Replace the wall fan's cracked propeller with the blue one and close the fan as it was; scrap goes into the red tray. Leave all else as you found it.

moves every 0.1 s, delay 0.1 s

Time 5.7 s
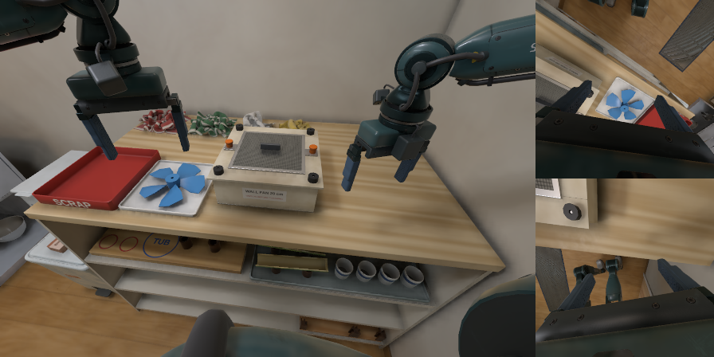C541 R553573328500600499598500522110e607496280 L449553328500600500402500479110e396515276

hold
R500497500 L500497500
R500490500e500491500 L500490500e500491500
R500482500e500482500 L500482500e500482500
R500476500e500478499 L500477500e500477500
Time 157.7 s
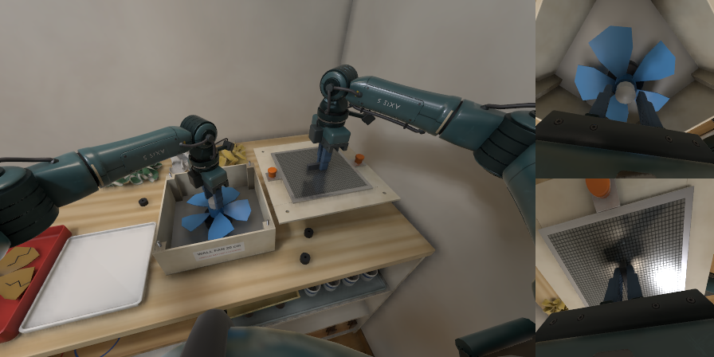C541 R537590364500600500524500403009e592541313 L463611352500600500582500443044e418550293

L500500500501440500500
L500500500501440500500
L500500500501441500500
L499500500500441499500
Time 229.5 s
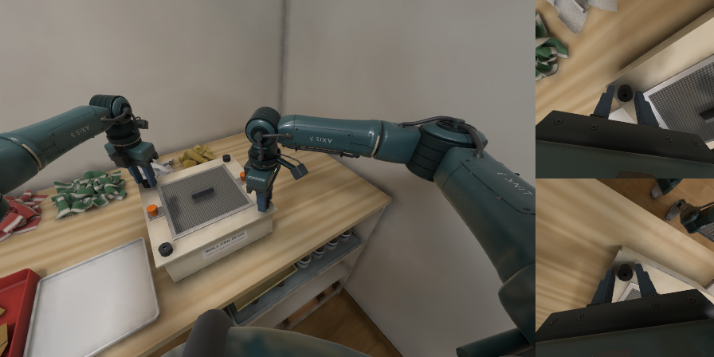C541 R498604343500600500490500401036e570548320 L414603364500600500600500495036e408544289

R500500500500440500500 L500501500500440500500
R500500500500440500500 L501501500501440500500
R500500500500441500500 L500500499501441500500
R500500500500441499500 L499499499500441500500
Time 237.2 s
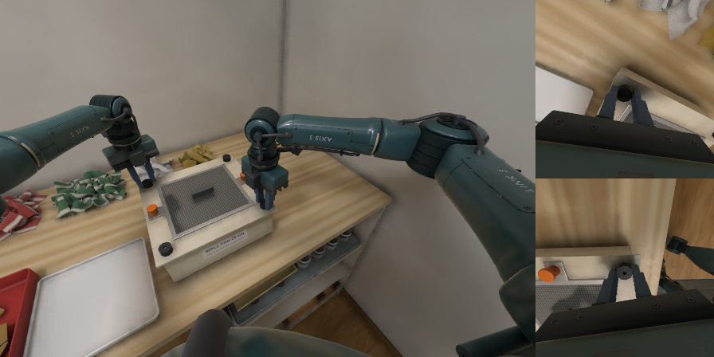C541 R498604343500600500550500414026e570547321 L414603364500600501584500554025e408544289

R502500500500560500500 L500500500499559500500
R502500500500560500500 L500500500499559500500
R502500500500561500500 L499500500500560501500
R502500500500561500500 L499500500500560501500
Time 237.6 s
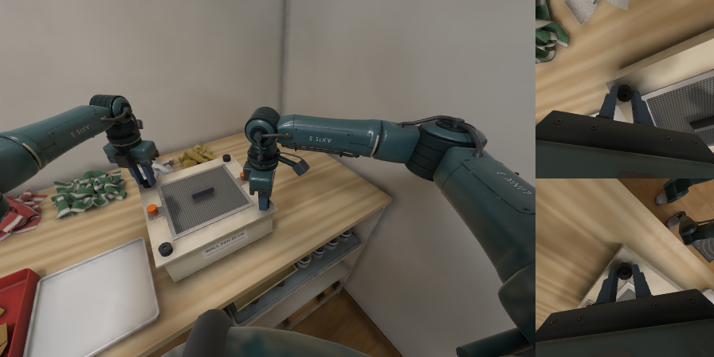C541 R498604343500600500464500407026e570548320 L414603364500600500595500468025e408544289

R502500500500561500500 L499500500500560500500
R502500499499561500500 L499500500499560501500
R502500499499560500500 L499500500499559501500
R502500499499560500500 L499500500500559500500
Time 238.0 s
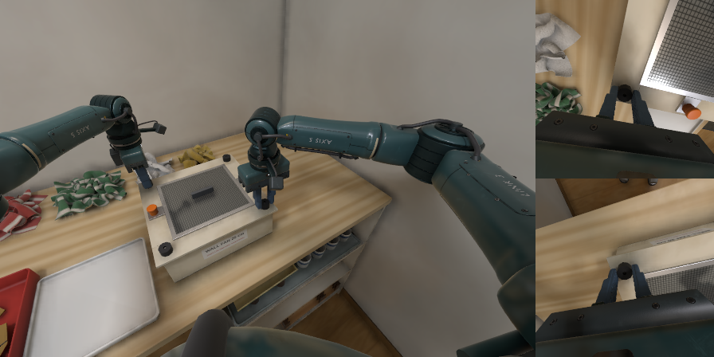C541 R498604343500600500405500470026e570550320 L414603364500600500534500406025e408544289

R501500499499561500500 L499500500500560500500
R501500499500561500500e500499500 L499500500499560500500
R501500499500560500500 L499500500499559500500
R501500499500560501500 L499500501500559500500
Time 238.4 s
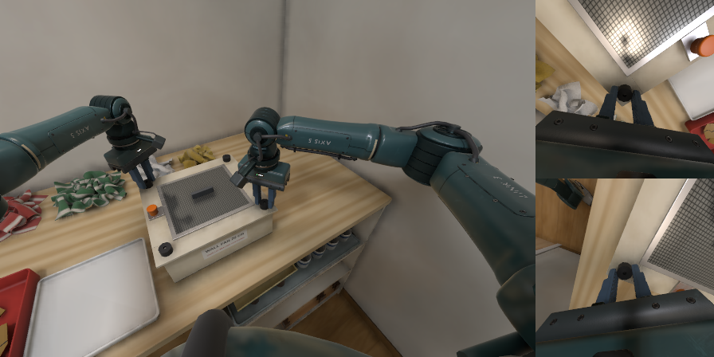C541 R498604343501600500417500556026e570550320 L414603364501600500447500415025e408544289

R501500499500561501500 L499500501500560501500
R501500499500561501500 L499500501500560501500
R500500499500547500500 L499500501500546501500
R500500500500523500500 L499500501500522501500
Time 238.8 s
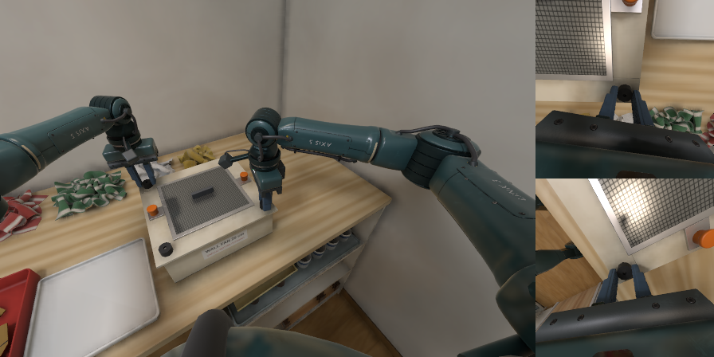C541 R498604343500600500485500599026e570552320 L414603364501600500402501481025e408544289

hold
hold
R500500500500501500510 L500500501500500501511
hold
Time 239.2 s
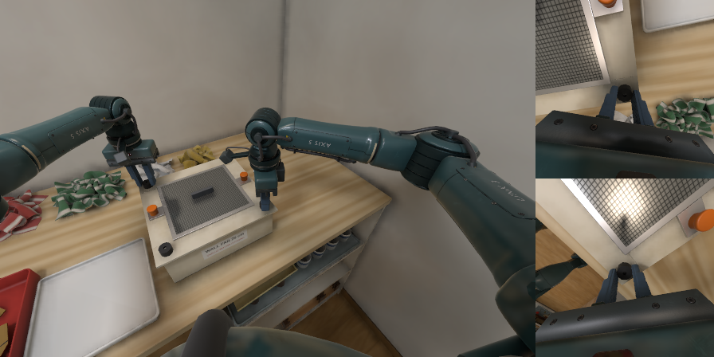C541 R498604343500600500491500600030e570552320 L414604364500600500401500486030e408544289

R500500500500500500500
hold
R500500500500496500500 L500500500500495500500
R500500500500475500500 L500500500500475500500
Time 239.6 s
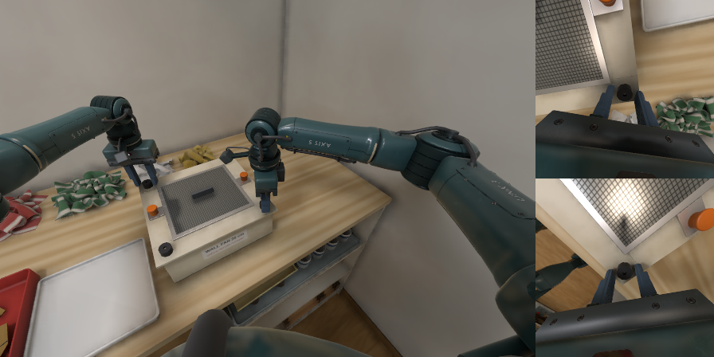C541 R498604343500600500488500599036e570552320 L414604364500600500401500483036e408544289

R500500500500453500500 L500500500500453500500
R500500500500442500500 L500500500501443500500
R500500500500440500500 L500500500501441500500
R500500500500440500500 L500500500501440500500
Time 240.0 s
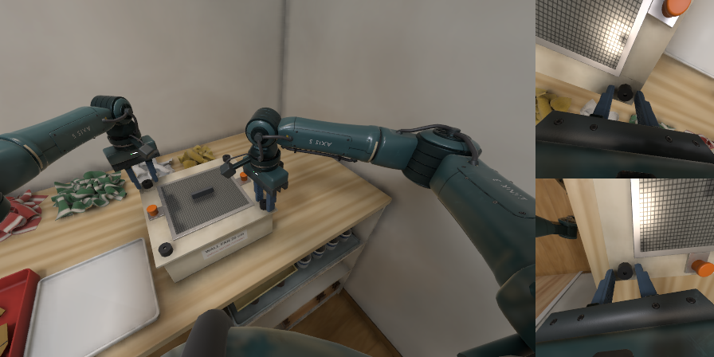C541 R498604343500600500421500561036e570551320 L414604364500600500442500418036e408544289

R500500500500441499500 L500500500501440500500
R500500500500441499500 L500500500501440500500
R500500500500440500500 L500500500501440499500
R500500500500440500500 L500500500500441499500
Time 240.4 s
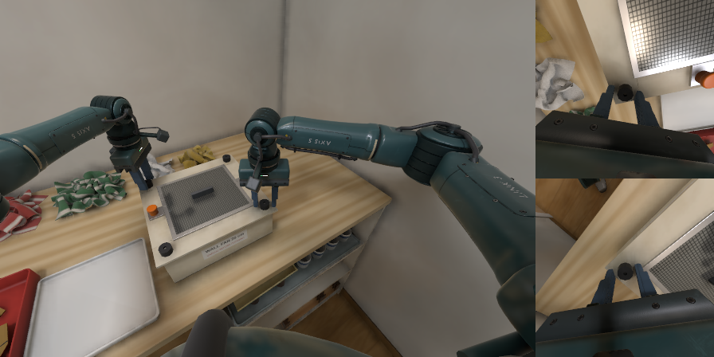C541 R498604343500600500403500476036e570550320 L414604365500600500529500404036e408544289

R500500500500441500500 L500500500500441500500
R500500500500441500500 L501500500501440500500
R500500500500440500500 L500500500501440500500
R500500500500440500500 L499500500500441500500
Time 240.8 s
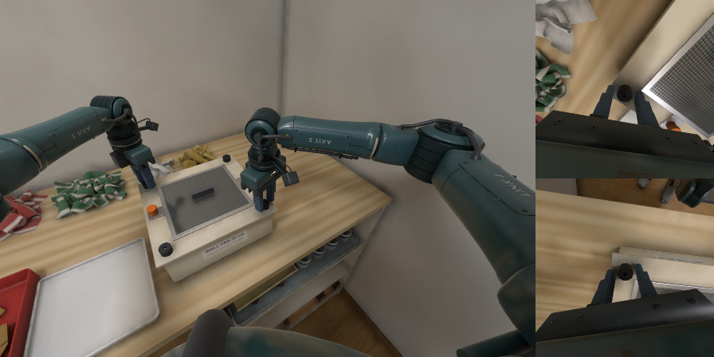C541 R498604343500600500458500409036e570549320 L414603364500600500593500463036e408545289

R500500500500441500500 L500500500500441500500
R500500500500441500500 L500500500501440500500e498496499
R500500500500440500500 L500500500501440500500
R500500500500440500500 L500500500500440500500
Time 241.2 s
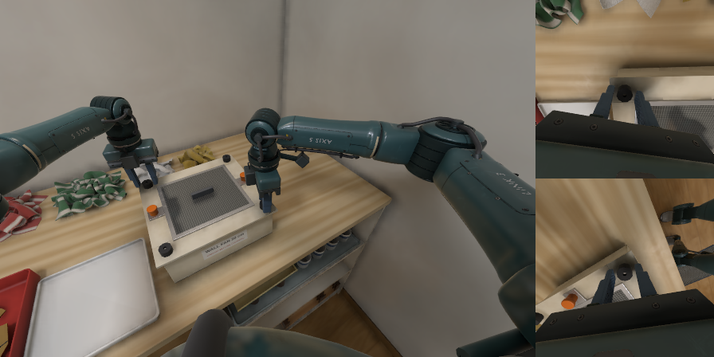C541 R498605343500600500545500411036e570548321 L414604365500600500587500549036e408544289

R500500500500445500464 L500500500500445500464
R500500500500465500500 L500500500500466500500
L500500500500487500500
L500500500
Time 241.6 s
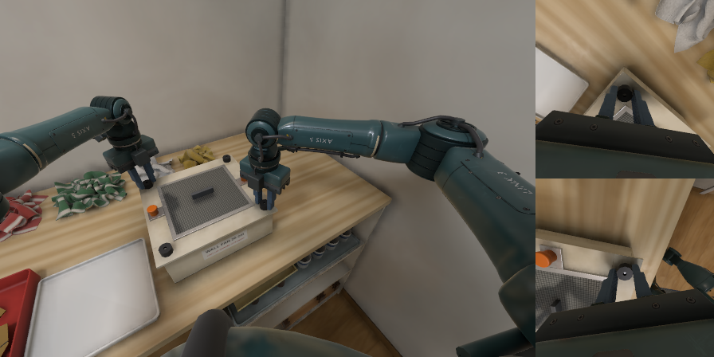C541 R498605343500600500584500446026e570548321 L414604364500600500550500587026e408544290

R501500499500504499500 L500500500500504500500
R501500499500525500500 L500500500500526500500
R501500499499548500500 L500500500500548500500
R501500499499558500500e501498500 L500500500500557500500
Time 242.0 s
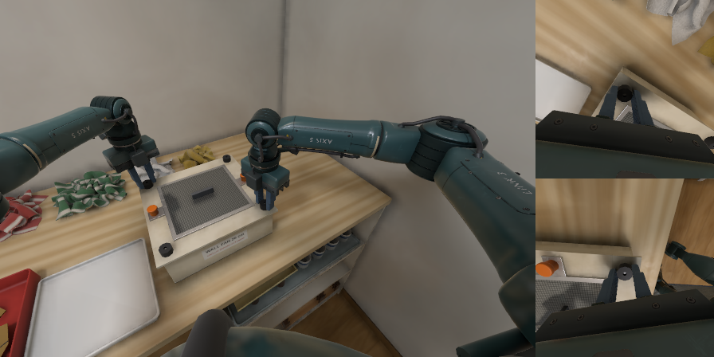C541 R498605343500600500560500420026e570548320 L414604364500600500578500563026e408544289

R501500500500560500500 L500500500500559500500
R501500500500561500500 L500500500499560500500
R501500500500561500500 L500500500499560500500
R501500500500560500500 L500500500500560500500
